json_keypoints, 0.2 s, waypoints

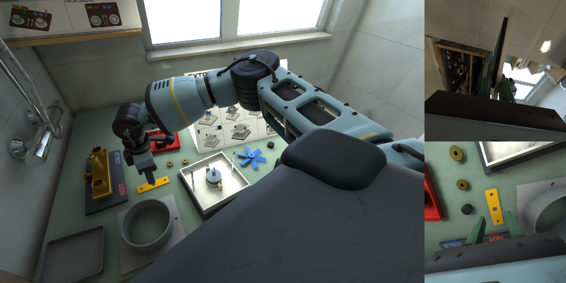R 509 -131 61, 0 0 -100, -98 21 0, 44. L 211 388 23, 87 -50 0, 0 1 100, 16. Base. Head -39 43. Camera 93 -52 556, 57 -46 -69, -63 -78 0
{"right": {"points": [508.7, -131.2, 181.5, 539.7, -137.4, 61.4, 477.4, -124.0, 61.6]}, "left": {"points": [106.4, 447.1, 23.4, 210.7, 387.7, 41.2, 210.6, 387.5, 5.6]}, "base": [0.0, 0.0, 0.000], "head": [-0.678, 0.757]}

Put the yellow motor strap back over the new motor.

{"right": {"points": [508.8, -132.6, 166.5, 539.8, -138.8, 46.4, 477.6, -125.4, 46.6]}, "left": {"points": [106.4, 446.9, 23.1, 210.6, 387.5, 33.7, 210.7, 387.3, 13.7]}, "base": [-0.1, 0.1, 0.000]}
